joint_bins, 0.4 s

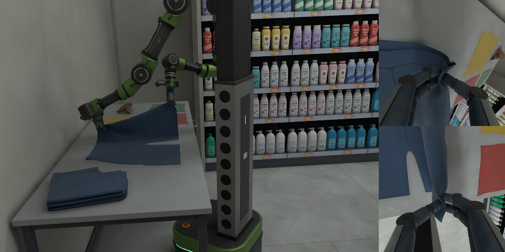R joints -62 -5 115 22 -95 120, 239 100 1015, 18 -16 -97, 57 -78 24, 0, tips 0 -6 141, 12 8 144, -12 9 144. L joints 35 24 41 76 -87 73, 561 331 899, 22 -55 -80, 52 -63 58, 0, tips 0 8 142, 12 -8 144, -12 -9 145. Torso joints 803. Base. Camera -862 1609 1452, 52 -80 -30, -85 -53 -4

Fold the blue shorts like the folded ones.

128 129 129 128 126 129 0 128 128 128 128 128 128 128 128 128 128 128 128 128 128 128 0 128 128 128 128 129 127 128 128 128 128 128 128 128
